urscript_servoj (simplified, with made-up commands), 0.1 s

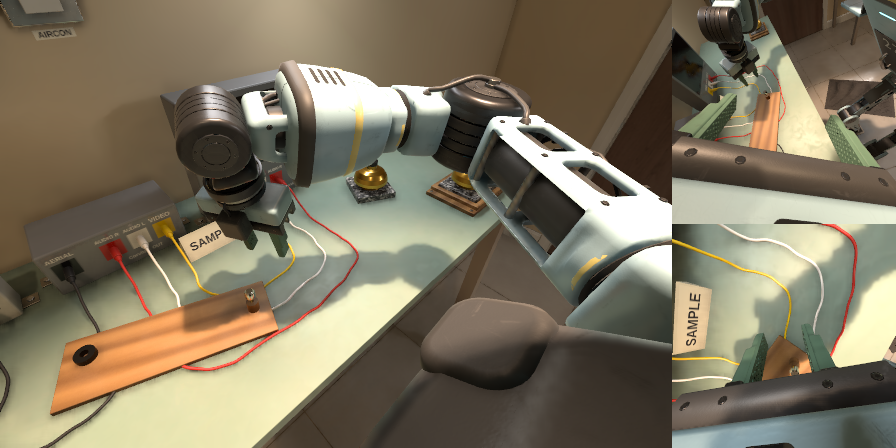R joints 127 43 -87 106 83 -103 -54, 527 -240 885, 10 -22 -97, -90 -44 1, 43. L joints 100 32 -27 106 115 -91 125, 453 90 1083, -17 -85 -51, -81 41 -42, 110. Torso joints 311. Base. Camera 203 -61 1221, 54 -55 -64, -72 -70 0
right: servoj([2.2171, 0.7427, -1.5254, 1.8550, 1.4477, -1.8008, -0.9455])
right: rq_move(155)
left: servoj([1.7400, 0.5514, -0.4786, 1.8522, 2.0064, -1.5827, 2.1870])
left: rq_move(0)
set_torso([0.311])
set_base([0.000, 0.000, 0.0000])

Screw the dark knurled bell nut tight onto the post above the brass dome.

right: servoj([2.1906, 0.5883, -1.5047, 1.7299, 1.4749, -1.7740, -0.8748])
right: rq_move(154)
left: servoj([1.7443, 0.5511, -0.4777, 1.8520, 2.0079, -1.5832, 2.1898])
set_torso([0.309])
